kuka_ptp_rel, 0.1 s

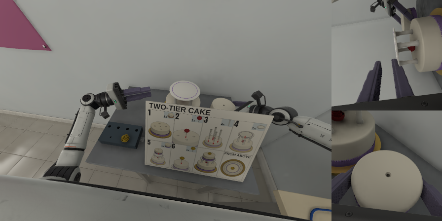R joints 56 64 -77 96 -93 22 -17, 588 -240 74, 61 51 -61, 64 -77 0, 120. L joints 16 19 5 86 106 -76 14, 534 144 195, 35 -94 3, 1 -3 -100, 22. Torso joints 384. Base. Camera 146 10 547, 63 8 -77, 13 -99 0

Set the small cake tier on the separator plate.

R: PTP_REL {A1 2.25, A2 0.01, A3 1.34, A4 0.49, A5 1.41, A6 3.52, A7 -0.33}
R: GRIP(114.1)
